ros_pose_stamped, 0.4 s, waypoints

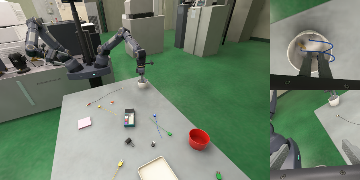R 386 -102 287, -7 89 -45, 94 -10 -33, 110. L 560 491 67, 9 -1 -100, 96 -26 9, 12. Base. Camera 1496 272 601, -83 13 -54, 21 98 -8
right_pose: {position: {x: 0.3863, y: -0.1015, z: 0.2866}, orientation: {x: -0.686, y: -0.504, z: -0.277, w: 0.446}}
right_gripper: {position: 0.1100}
left_pose: {position: {x: 0.5600, y: 0.4910, z: 0.0675}, orientation: {x: 0.794, y: 0.606, z: 0.035, w: 0.032}}
left_gripper: {position: 0.0120}
base: {forward: 0.0000, left: 0.0000, turn_left: 0.000}

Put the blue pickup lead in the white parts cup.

right_pose: {position: {x: 0.3859, y: -0.1022, z: 0.2865}, orientation: {x: -0.686, y: -0.504, z: -0.278, w: 0.446}}
left_pose: {position: {x: 0.5513, y: 0.4949, z: 0.1290}, orientation: {x: 0.652, y: 0.754, z: 0.077, w: 0.026}}
